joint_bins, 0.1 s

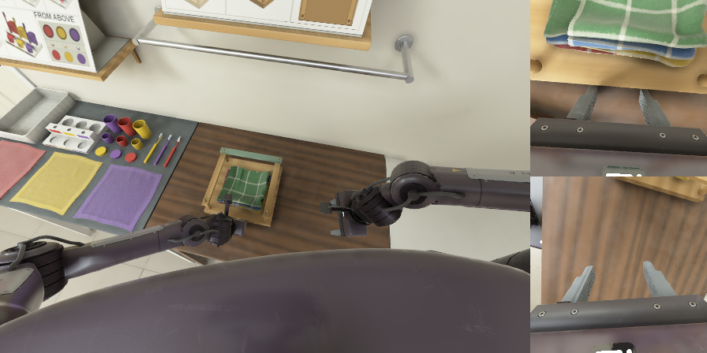R joints 84 80 -125 136 -43 -33 44, 298 -238 968, 22 12 -97, 97 -9 21, 69. L joints 34 37 -92 95 -14 -49 85, 384 66 799, 39 -14 -91, -34 -94 0, 60. Torso joints 887. Base. Head -8 60. Camera 118 -10 1581, 49 -7 -87, -14 -99 0

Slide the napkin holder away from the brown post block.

128 128 128 128 128 128 128 161 128 127 129 127 127 128 128 140 128 128 128 128 128 128
